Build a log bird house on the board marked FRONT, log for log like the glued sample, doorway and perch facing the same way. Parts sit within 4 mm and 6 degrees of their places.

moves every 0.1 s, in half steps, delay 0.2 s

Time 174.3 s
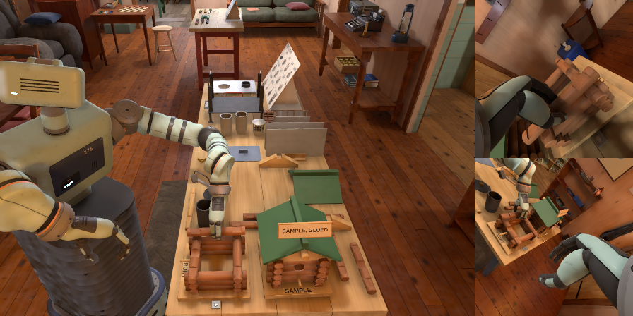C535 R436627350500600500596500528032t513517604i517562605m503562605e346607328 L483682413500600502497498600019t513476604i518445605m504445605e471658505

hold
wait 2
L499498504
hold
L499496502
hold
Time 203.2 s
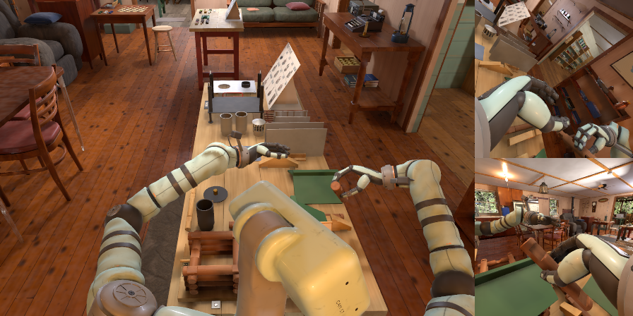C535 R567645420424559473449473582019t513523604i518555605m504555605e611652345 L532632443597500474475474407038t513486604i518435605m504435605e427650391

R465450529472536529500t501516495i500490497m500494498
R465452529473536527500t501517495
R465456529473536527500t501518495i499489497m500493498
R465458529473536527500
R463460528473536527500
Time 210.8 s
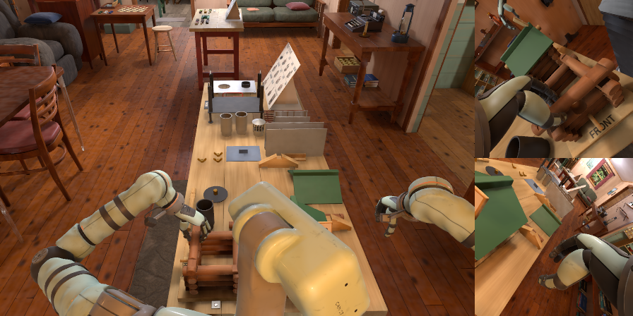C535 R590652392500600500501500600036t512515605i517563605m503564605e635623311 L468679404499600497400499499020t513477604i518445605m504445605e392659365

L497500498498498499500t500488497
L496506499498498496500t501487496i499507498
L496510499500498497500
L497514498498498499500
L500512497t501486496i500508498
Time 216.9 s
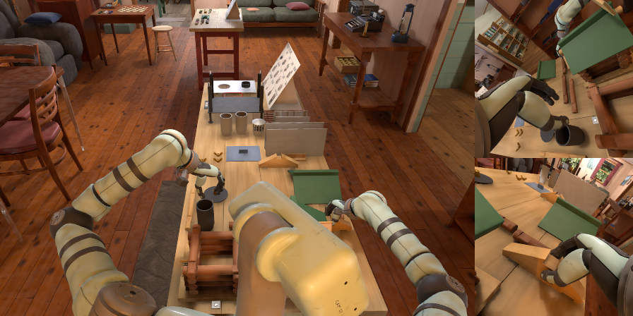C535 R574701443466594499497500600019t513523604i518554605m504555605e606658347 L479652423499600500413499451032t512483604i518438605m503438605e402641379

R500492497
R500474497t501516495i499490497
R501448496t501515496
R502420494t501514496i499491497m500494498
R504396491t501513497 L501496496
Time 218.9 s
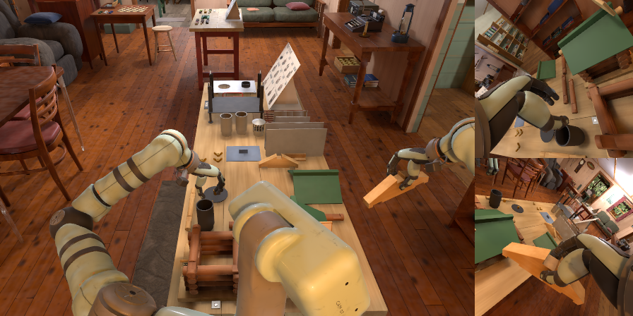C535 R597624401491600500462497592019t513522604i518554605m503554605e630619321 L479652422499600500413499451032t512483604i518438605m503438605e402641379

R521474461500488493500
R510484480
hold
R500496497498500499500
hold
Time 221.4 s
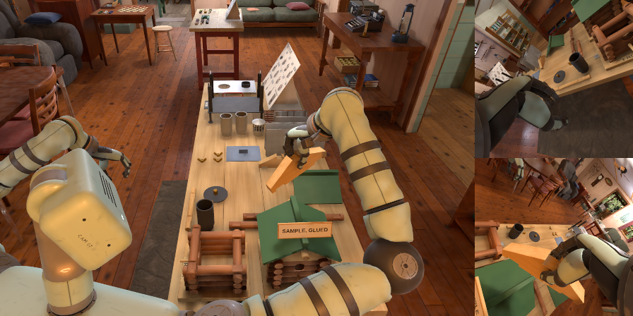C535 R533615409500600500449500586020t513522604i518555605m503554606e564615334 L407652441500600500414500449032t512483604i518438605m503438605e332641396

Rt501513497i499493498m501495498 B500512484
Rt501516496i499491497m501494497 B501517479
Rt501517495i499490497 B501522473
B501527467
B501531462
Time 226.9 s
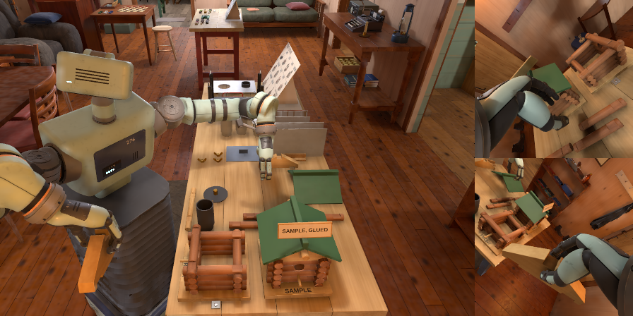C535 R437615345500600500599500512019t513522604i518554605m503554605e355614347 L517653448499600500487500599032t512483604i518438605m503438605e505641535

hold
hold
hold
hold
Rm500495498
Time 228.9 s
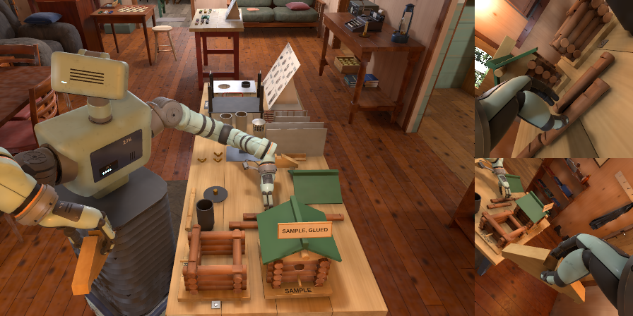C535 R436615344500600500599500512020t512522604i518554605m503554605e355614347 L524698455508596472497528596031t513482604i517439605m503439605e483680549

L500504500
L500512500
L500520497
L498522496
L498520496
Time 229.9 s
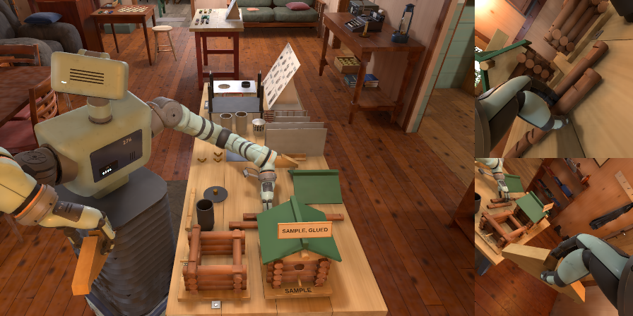C535 R436615344500600500599500512020t512522604i518554605m503554605e355615347 L524705454508596473497528596031t513482604i517439605m503439605e481683547

hold
hold
hold
hold
L500500500t500501501
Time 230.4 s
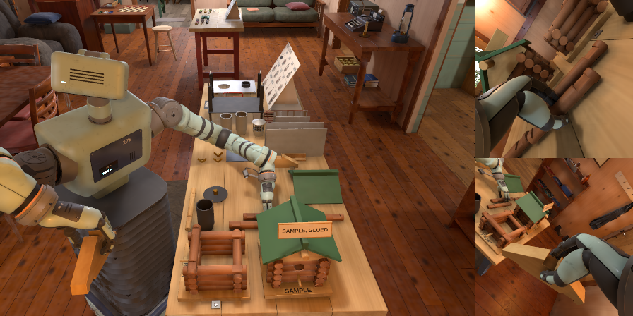C535 R436615344500600500599500512020t513522604i518554605m503554605e355615347 L524705454508596473497528596030t513482604i517439605m503439605e481683547

hold
L499500502
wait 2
Lt500497500i500501500m500503500
Lt500495500i500504500m500505500
L500502500t500494500
Lm500504500
Lt500501500i500504501m501500500
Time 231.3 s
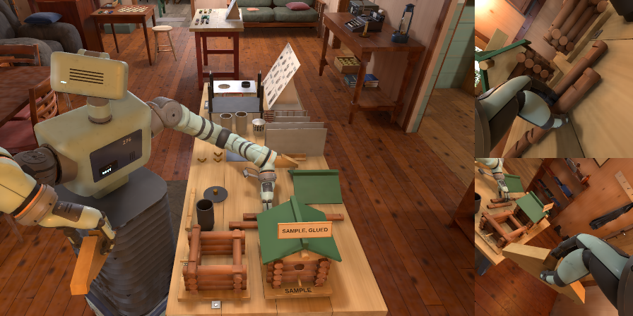C535 R436615344500600500599500512020t513522604i518554605m503554605e355615347 L524705454508596473497527596027t513480605i517440605m503441605e481683547

Rt500512497 L499496502t500496499i500501500m500501500
L499478504t501490497i500504499m500503499
L497454508t501483495i500507497m500506498e512482504
L497422505500498500500i500509497e524468505
L497400498500492500500t501485495i500510497m500507497e535454503
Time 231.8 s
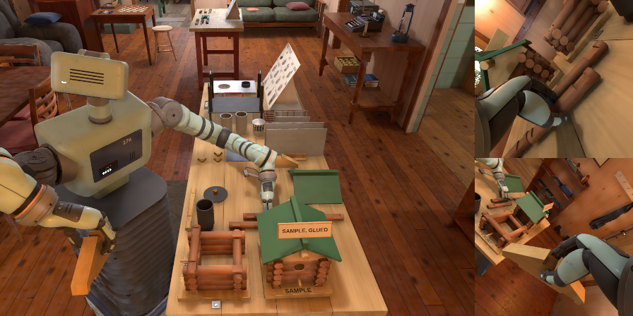C535 R436615344500600500599500512020t513522604i518554605m503554605e355615347 L524704454508596473497527596022t513477605i517443605m503443605e482683548

L492402484502476501500m500507498e536454498
L484412471500458503500e534460487
L480428466502450501500e533468474
L480438466500450500500
L482444467499448502500
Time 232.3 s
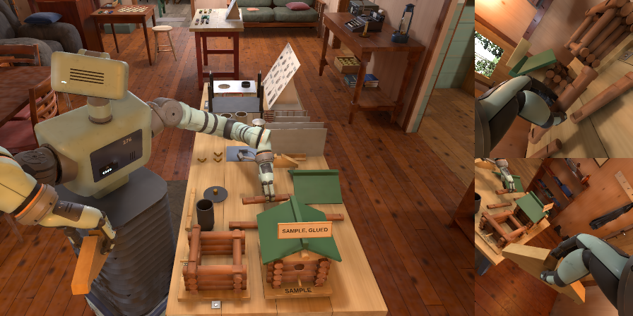C535 R436615344500600500599500512020t513522604i518554605m503554605e355614347 L522681451512596476479526594020t513476604i518443605m503443605e490672548

L482446467499448502500
L482444467499448502500
L481444464500448500500
L480448463502448501500
L480450463502448501500
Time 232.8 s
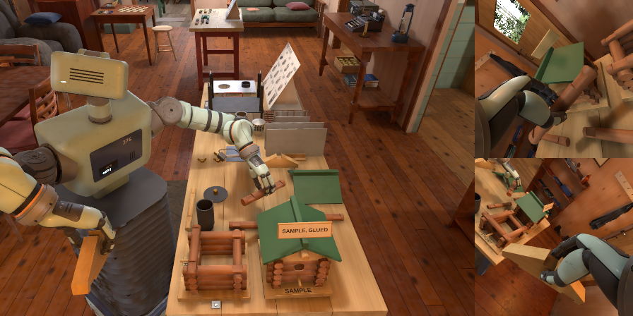C535 R436615344500600500599500512020t513522604i518554605m503554605e355614347 L518666442521597485437525573020t513476604i518443605m503443605e500662533

L479452458500448500500
L475456453500450500500e516388401
L472464446500450500500e503354406
L470476439500450500500e480350400
L462500426500456500500e458376387
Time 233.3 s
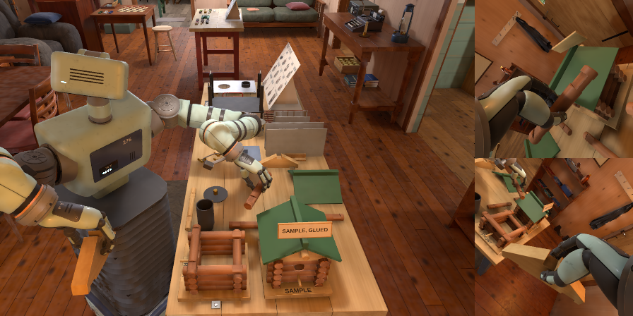C535 R436615344500600500599500512020t513522604i518554605m503554605e355614347 L513655431525597498410524536020t513476604i518443605m503443605e508641506

L456530417499464502500e442418378
L458554418499476502500e440458388
L461570423497490500500e445496404
L468576438497496500500e460536425
L474574457
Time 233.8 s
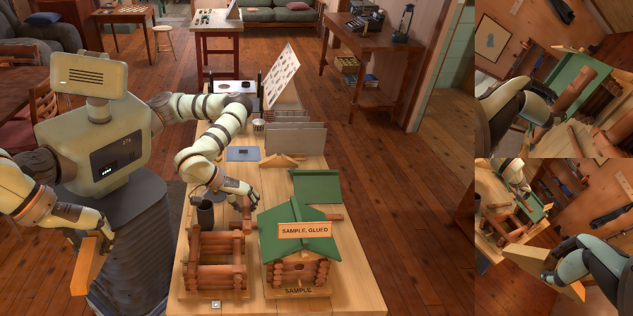C535 R436615344500600500599500512020t513522604i518554605m503554605e355614347 L503659410524597508403524500020t513476604i518443605m503443605e496611476

L483562476
L490546490
L494524498
hold
hold
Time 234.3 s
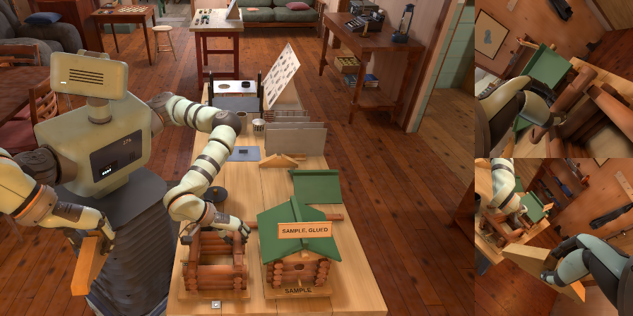C535 R436615344500600500599500512020t513522604i518554605m503554605e355614347 L498678399524597508403524498020t513476604i518443605m503443605e489621463

L499498504
L499498504
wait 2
L499496504
hold
Lt501486496m501507497
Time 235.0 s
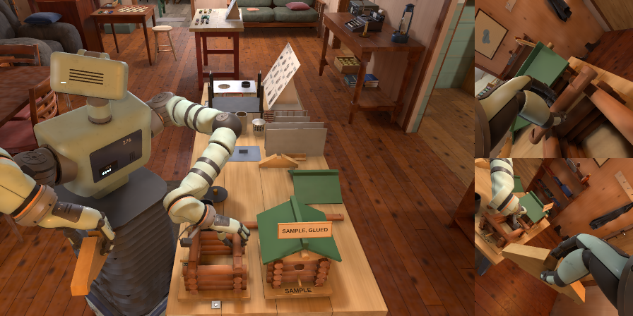C535 R436615344500600500599500512020t513522604i518554605m503554605e355614347 L498678399524597508403524498020t513476604i518443605m503443605e489621463

L499498504500498500500
hold
hold
L499498502502500497500
L498500503503500495500
L496502502503502495500
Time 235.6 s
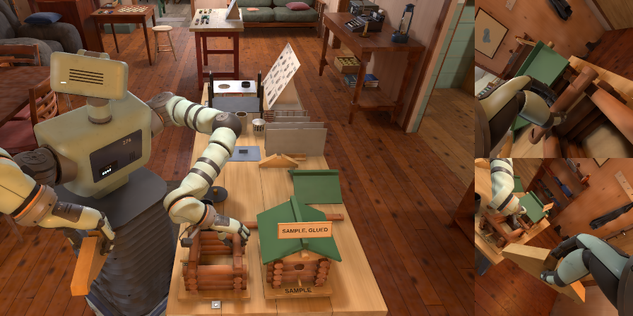C535 R436615344500600500599500512020t513522604i518554605m503554605e355614347 L498678399524597508403524497020t513476604i518444605m504444605e489621463

L496504502505502493500
L498506503505500493500
L499506502503500495500
L499508502
L499510504
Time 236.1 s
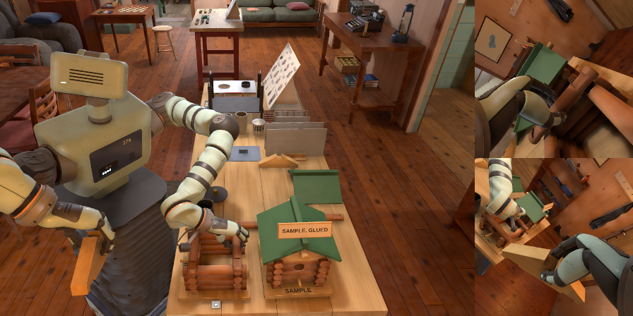C535 R436615344500600500599500512020t513522604i518554605m503554605e355614347 L497680399529595512404529499020t513476604i518444605m504444605e487622461

L499508504
hold
hold
hold
Lt500493498i500505499m500504499
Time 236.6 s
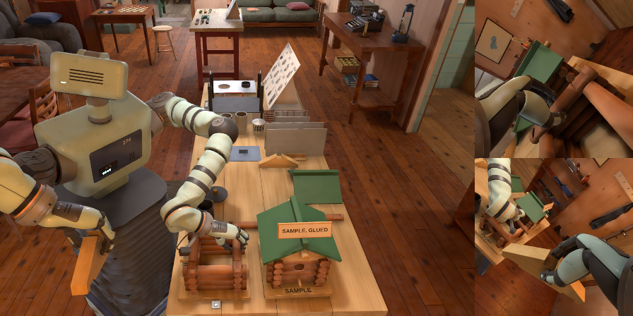C535 R436615344500600500599500512020t513522604i518554605m503554605e355614347 L497683399530595513405530499020t513476604i518444605m504444605e487623460

Lt500501500i500501500m500501500
Li500499500m500499500
L499496502t500501500i500498500m500498500
L499488504t500502500i500498500m500498500
L499478504t500503500i500497500m500497500
L501464506t500504500i500497500m500497500
L506448509500502500500t500504500i500498500m500497500
L522430521504514501500e518454533
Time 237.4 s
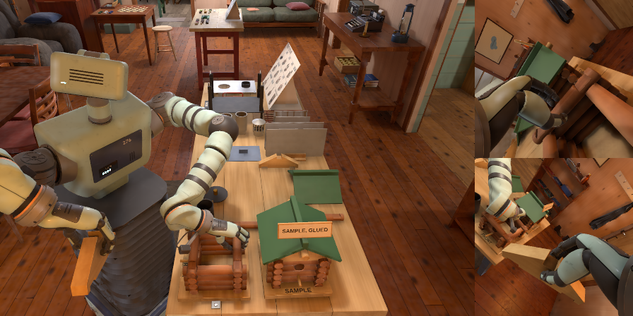C535 R436615344500600500599500512020t513522604i518554605m503554605e355614347 L497680399530595513405530499027t513480604i518440605m504440605e487622460

L542414535506526502500i500499500
L557412548508534503500
L567416555509540504500
L571420558511544505500e556514614
L575422561512544504500e546522614
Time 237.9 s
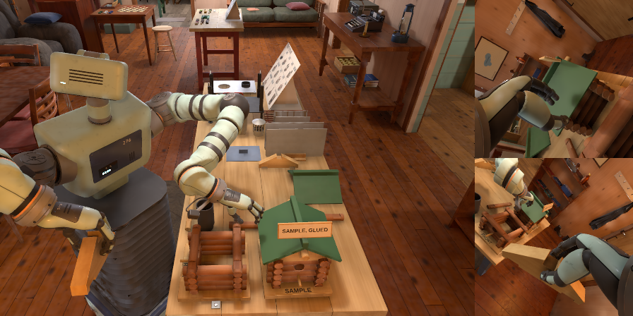C535 R436615344500600500599500512020t513522604i518554605m503554605e355614347 L510658408531595510407527525032t513483604i518438605m504438605e498611481

L578438563512546504500
L581456565512550504500
L583480566510552503500
L583508566512550504500
L581536565512550504500
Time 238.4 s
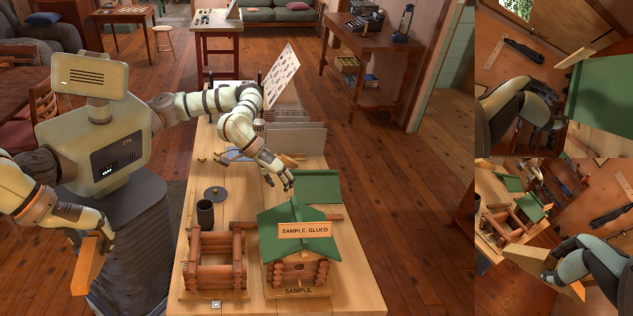C535 R436615344500600500599500512020t513522604i518554605m503554605e355615347 L529644423531595507425520563032t513483604i518438605m504438605e506615506

L578556563510548503500
L571572558509544504500
L565584554509542504500
L563588550509540501500
L561590549509538501500
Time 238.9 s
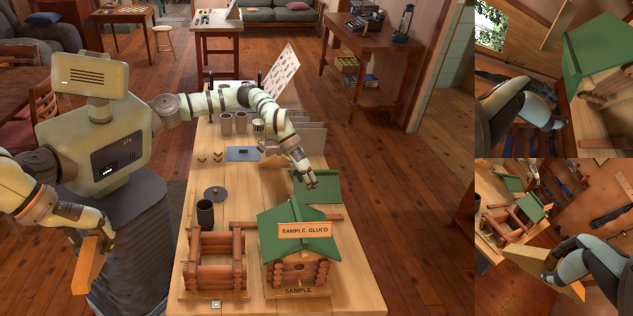C535 R436615344500600500599500512020t513522604i518554605m503554605e355615347 L551658439529596504459509591032t513483604i518438605m504438605e506625528

L556594545508536503500
L550596540508532503500
L537592531507526500500
L524584522504518498500
L511564513501508498500
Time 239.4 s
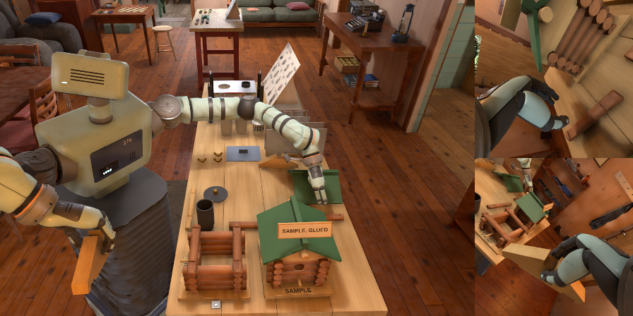C535 R436615344500600500599500512020t513522604i518554605m503554605e355615347 L566685451527596501490501600032t513483604i518438605m504438605e506639530

L501544506501502498500
L496520502
L497504500
L499496502500500500500
hold
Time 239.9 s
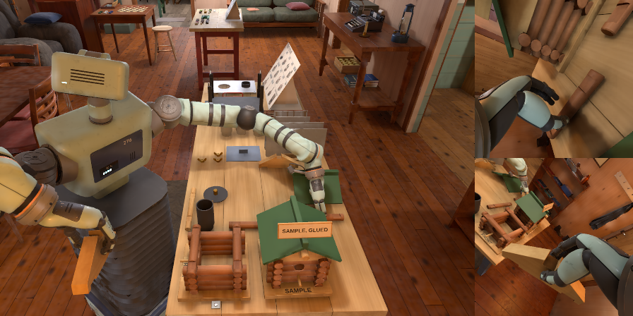C535 R436615344500600500599500512020t513522604i518554605m503554605e355615347 L569698453528596501496500600032t513483604i518438605m504438605e506648527

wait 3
L497496500
L497496498
Rt500511497i499492497
hold
hold
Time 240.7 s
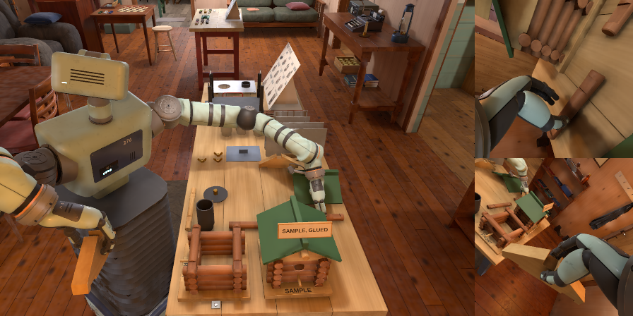C535 R436615344500600500599500512020t513522604i518554605m503554605e355615347 L569698453527596501496500600032t513483604i518438605m504438605e506648527

Rt501513497i500492497 L499508502e501500488
Rt502515496i500491497m500495498 L500520500501502498500e500508486
Rt502516496i500490497 L498526499
Rm500494498 L497528500500500500500
L499520502
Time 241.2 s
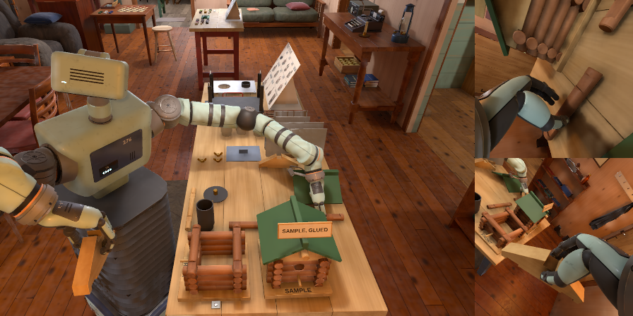C535 R436615344500600500599500512019t512522604i518553605m503554605e355614347 L569701453528596501497500600032t513483604i518438605m504438605e506648526

L496512502
L496504502
Rt501514496i499491497m500495498
Rt501513497i499492497
hold
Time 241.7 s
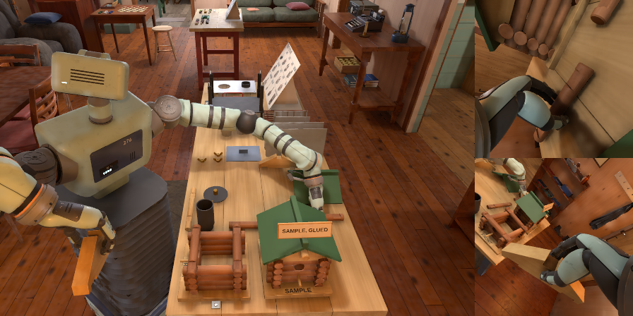C535 R436615344500600500599500512019t512522604i518553605m503554605e355615347 L569706453528596501497500600032t513483604i518438605m504438605e506651525

Rt501512497m501496498 Lt500498500i500502500m500503500
Rt501513497i500492498 Lt500495500i500504500m500505500
Rt501514497 L497498500m500505500
Rt501515496 Li500504500m500505500
Ri500491497m500495498 Lt500497500i500504500
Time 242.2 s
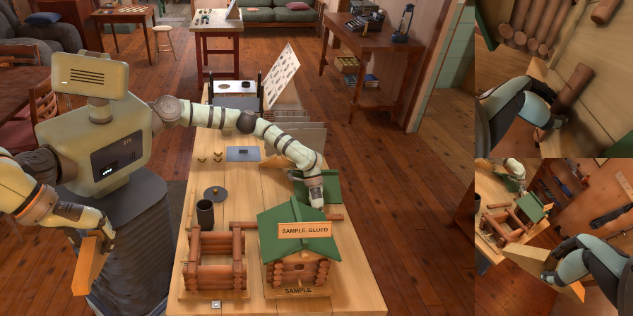C535 R436615344500600500599500512019t512522605i518554605m503554605e355615347 L569706453528596501497500600025t513479604i518441605m504442605e506651525

Rt501514496 Lt500501500i500502500m500501499
Rt501513497 L499492502t500495499i500502500m500502499
Ri499492498 L499472502t501489497i500505498m500504498
L497446500t501484496i500508498m500505499
L494414501m500505498
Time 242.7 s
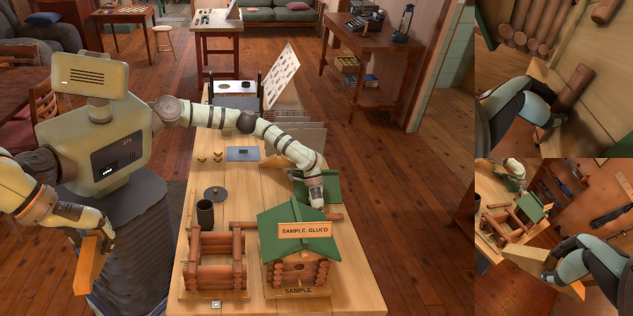C535 R436615344500600500599500512019t512522605i519553605m503554605e355615347 L569705453528596501497500600022t513479604i518444605m504444605e506651525

Rt502512497m500496499 L492390497t501486496i499509498m500506498
Ri499493498 L486378492m500507498
Rt502511497 L479376485t501486496e505440496
Rt501510498 L467380477i500509497
Ri500494498 L454386467
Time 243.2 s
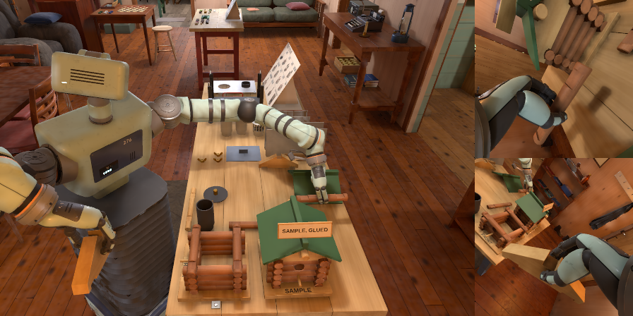C535 R436615344500600500599500512020t513522605i518554605m503554605e355615347 L567679451528596501497500600019t513476604i517444605m503444605e507640528

Rm500497499 L443394457
Rt501510498 L434402451
L431406446
L427408443
L424414441
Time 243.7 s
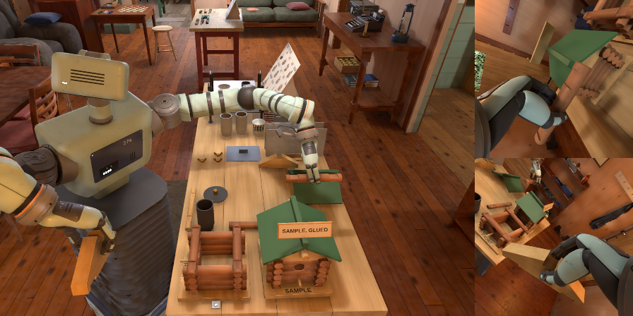C535 R436615344500600500599500512020t513521605i518554605m503554605e355615347 L553651440528596501497500600019t513477604i518445605m503445605e507626525

L423420440
L416430435e493460448
L411444432e490458441
L406464428
L403486426
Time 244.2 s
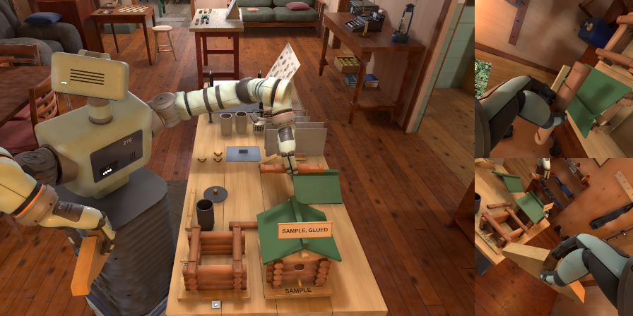C535 R436615344500600500599500512020t513521605i518554605m503554605e355615347 L532630422528596501497500600019t513477604i518445605m503445605e506614514

L403512426t500485496
L406532428
L411548432
L413556436
L418564439
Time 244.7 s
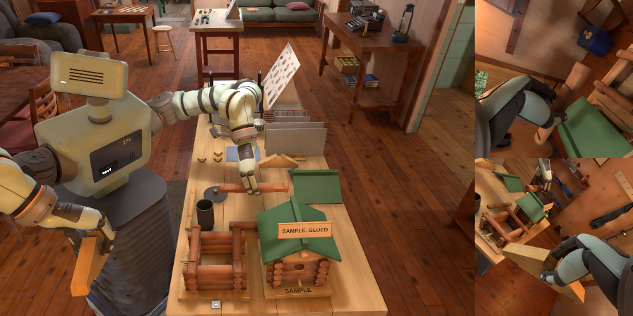C535 R436615344500600500599500512020t513521605i518554605m503554605e355614347 L506632402528596502497499600019t513477604i518445605m503445605e503608496

L423574443497502500500
L436590455
L454604467
L471604482
L486596492
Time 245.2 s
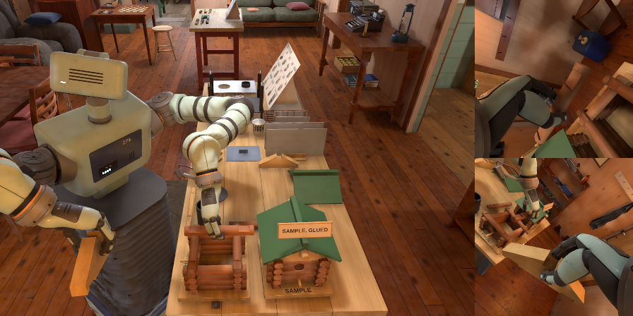C535 R436615344500600500599500512020t513521605i518554605m503554605e355614347 L486654386528596501497500600019t513477604i518445605m503445605e499615479

L494574498
L498550503t500486496i499507498
L499524504
hold
hold
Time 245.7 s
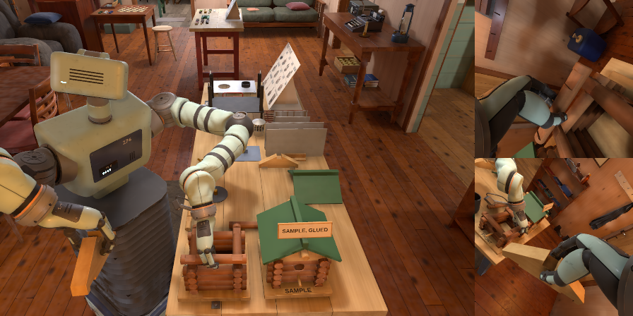C535 R436615344500600500599500512020t513521605i518554605m503554605e355614347 L483675383528596501498500600020t513477604i517445605m503445605e498629475

hold
hold
hold
L502496504
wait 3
L498500503501500498500
